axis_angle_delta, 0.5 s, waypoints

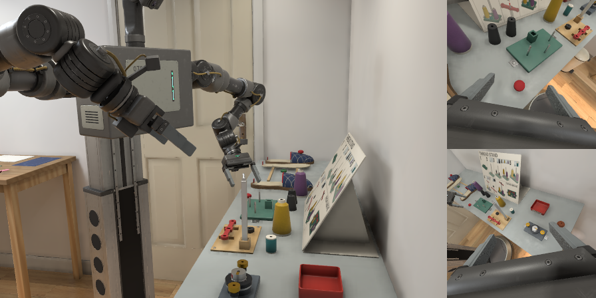R 555 -324 345, 22 71 -67, 94 -34 -5, 110. L 225 355 63, 66 -30 -68, -42 -91 0, 107. Base. Camera 1089 -825 464, -62 76 -18, 78 63 -3

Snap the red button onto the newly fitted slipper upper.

right position: 0.0 0.0 0.0
left position: 1.2 -0.7 -2.6; rotation: 0.10 -0.99 0.00 0.4; gripper: 6.7
base: 0.0 0.0 0.0
